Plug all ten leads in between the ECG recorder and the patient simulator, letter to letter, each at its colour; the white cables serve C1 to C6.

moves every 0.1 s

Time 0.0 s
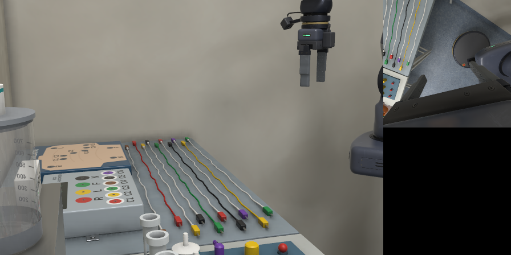C511 R575530539500600500554500584110e643443582

R501499501
B502500503
B506501511
R500500501 B512501522
B519502534
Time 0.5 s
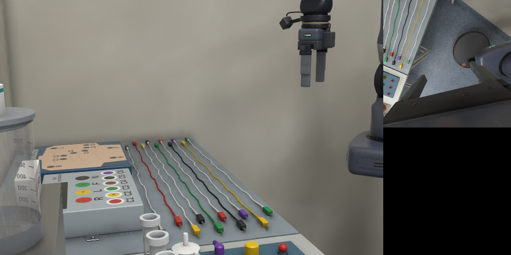C511 R575530536499600500550500587110e641443582

B525503544
B529504552
B533505561
B537506567
B539506571
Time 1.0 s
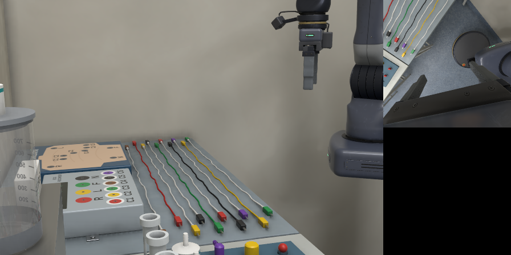C511 R570530524499600500530500595110e625443583

B541507576
B542507578
B543507578
B542507575
B540507574
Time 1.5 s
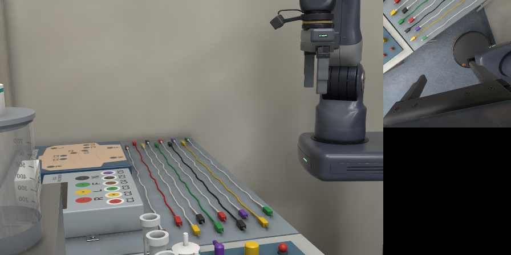C511 R568530506499600500501500600110e604443578

B537506568
B533505561
B529504553
B524503545
B519502535
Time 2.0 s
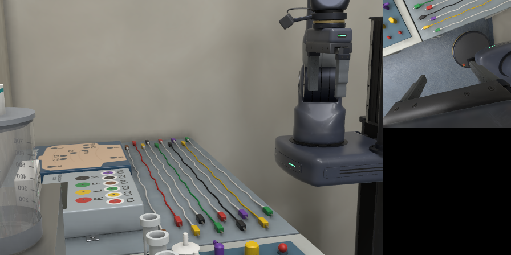C511 R570530493500600500480500598110e590443571

B513501523
B507501512
hold
hold
hold
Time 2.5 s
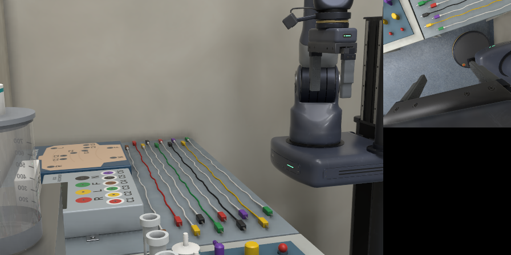C511 R571530491499600500477500597110e587443569

hold
R488504499499503499460
R476509497497507497460
R467512495494514494460
R463513494492520492460
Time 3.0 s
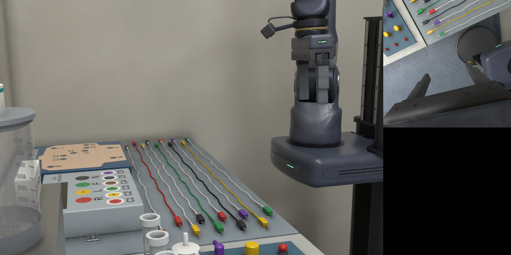C511 R560534489506600493492507599085e585444567

R461514494491523490460
R460514494490524490460
R461514494490523491460
R461514494490523491463
R461514494491523491500
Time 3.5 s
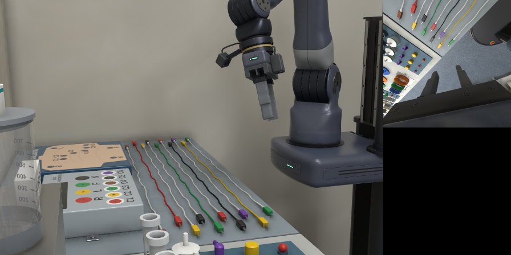C511 R538543485516594470539521590040e575446562

R461514494491523491500
R460514494490524491500
R461514494490523491500
R462515493491523491500
R463516493491523491500
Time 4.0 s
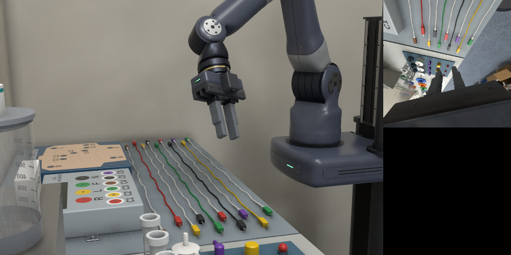C511 R517551481514584448577524559025e561451556

R463517492490523491500
R464518491490523491500
R465520490490523491500
R467521489490523491500
R470524487491523490500
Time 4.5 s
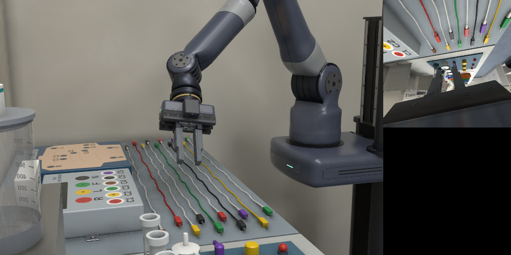C511 R497563475501571429598514516025e546459551

R473526485491523490500
R479528484491522492500
R486529484492520493500
R492527486495513495500
R496521488497506498500
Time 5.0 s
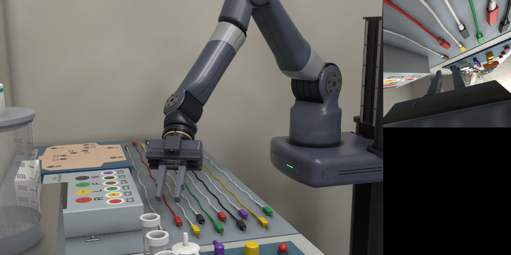C511 R488578466486562423598500482025e536472542

R499510493
hold
hold
R501499501
R501501500500501500500
R500507494
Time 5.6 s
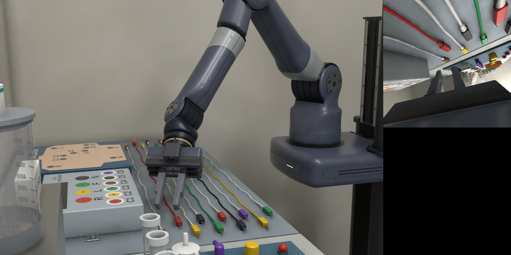C511 R488581465485562423598500480025e535474539

R499514487500501500500
R498519484500501500500
R498519484500501500500
R498514489
R499508493
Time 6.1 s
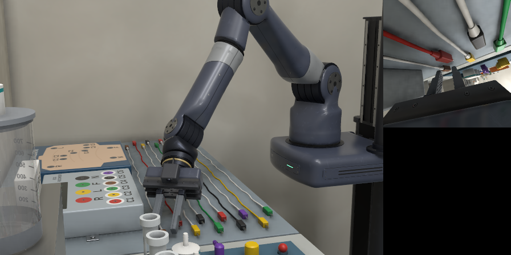C511 R486590457484562423598500479025e532483532

R500503498
R500500500
hold
R500499501500500500475
hold
hold
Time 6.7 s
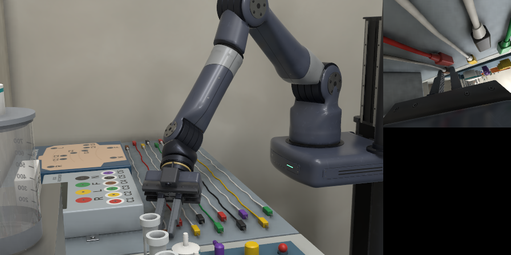C511 R486591456483562423598500479012e532484532

hold
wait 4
R502498502
hold
hold
hold
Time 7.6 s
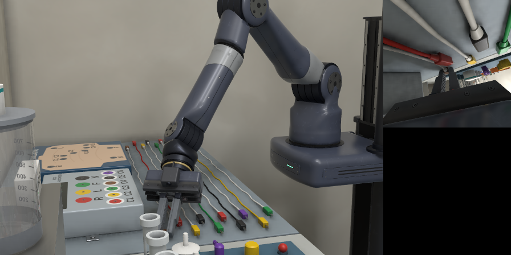C511 R487591456484562423598500479011e532484532

R498489508
R496478514501499501500
R494471517507495503500
R493468519513492506500
R492468519517490507500
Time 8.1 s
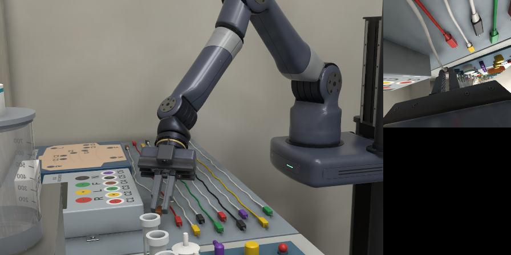C511 R484579463485569429599507486011e535474539

R492469518518489507500
R491470518519488508500
R490469520521487509500
R489469522522487509500
R488469523522487509500
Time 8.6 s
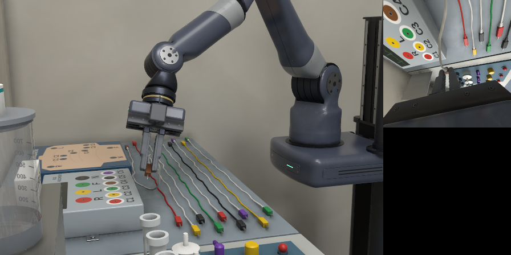C511 R478562473486588455597522514011e542465544

R486472524522486509500
R484475525522486510500
R482478526522486510500
R482482526522487509500
R480488526522487509500
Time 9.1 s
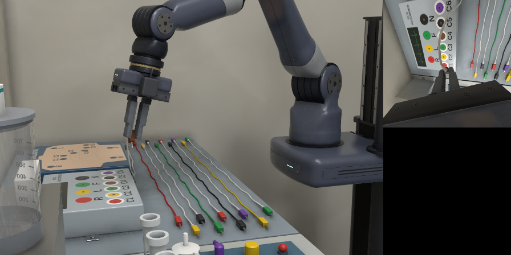C511 R469549486477597489584525548011e544465543

R479493526521486509500
R479500526521486509500
R480507525522487510500
R484516520522487510500
R489525513521486509500
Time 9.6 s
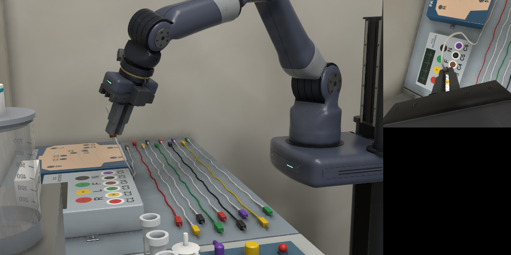C511 R458551498459589520565513575011e541469539

R494531507519488508500
R498533502514491507500
R501530501508495504500
R501523501
R501515502
